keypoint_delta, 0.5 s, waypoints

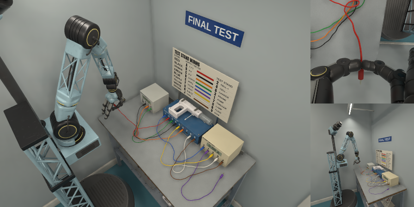R -327 1098 1105, -2 100 3, -77 0 -63, 0, tips 0 -13 158, 30 108 170, 0 8 161, -30 96 176. Camera 1326, -3 69 72, 100 4 0

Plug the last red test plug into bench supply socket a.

R545453453498499501498499501t500507495i500501499m500488493r500500500
